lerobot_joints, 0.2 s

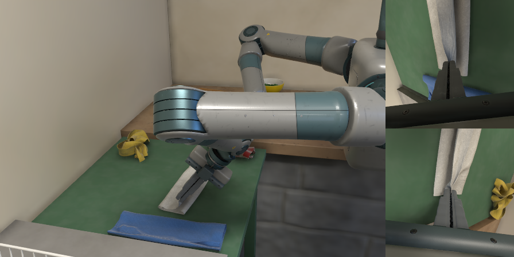R joints 96 33 -125 136 -148 80 28, 553 -156 43, 62 -1 -78, 78 0 62, 2. L joints 99 25 -127 130 -144 76 31, 580 115 43, 62 0 -78, -78 0 -62, 2. Torso joints 747. Base. Camera 241 1066 694, 27 -88 -39, -96 -28 -4
{"right_j1.pos": 95.9, "right_j2.pos": 33.0, "right_j3.pos": -125.1, "right_j4.pos": 136.3, "right_j5.pos": -148.1, "right_j6.pos": 80.3, "right_j7.pos": 28.0, "right_grip.pos": 1, "left_j1.pos": 98.7, "left_j2.pos": 25.3, "left_j3.pos": -126.7, "left_j4.pos": 130.1, "left_j5.pos": -144.2, "left_j6.pos": 76.3, "left_j7.pos": 31.4, "left_grip.pos": 1, "t1.pos": 747.1, "forward.pos": 0.0, "left.pos": 0.0, "turn_left.pos": 0.0}

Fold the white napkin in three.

{"right_j1.pos": 91.8, "right_j2.pos": 32.0, "right_j3.pos": -126.5, "right_j4.pos": 137.4, "right_j5.pos": -155.4, "right_j6.pos": 84.9, "right_j7.pos": 31.0, "right_grip.pos": 0, "left_j1.pos": 95.4, "left_j2.pos": 24.6, "left_j3.pos": -128.5, "left_j4.pos": 131.7, "left_j5.pos": -151.5, "left_j6.pos": 81.0, "left_j7.pos": 35.2, "left_grip.pos": 0, "t1.pos": 747.9, "forward.pos": 0.1, "left.pos": -0.2, "turn_left.pos": 0.0}
